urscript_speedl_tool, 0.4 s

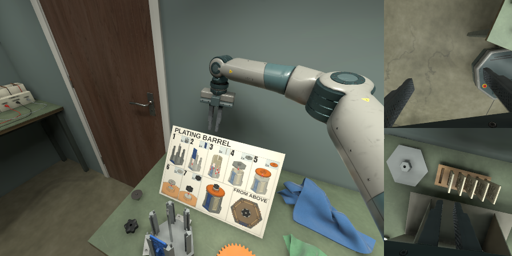R 95 390 607, -4 100 1, 93 4 -35, 20. L -545 252 215, 0 100 0, 100 0 8, 128. Base. Camera 624, 0 54 84, 100 0 0

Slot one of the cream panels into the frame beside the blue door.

speedl(in_tool([0.032, 0.002, 0.074, 0.00, -0.01, 0.11]), a=5) # right
rq_move(216) # right
speedl(in_tool([0.000, 0.000, 0.000, 0.00, 0.00, 0.00]), a=5) # left
rq_move(0) # left
set_base([0.000, 0.000, 0.000])
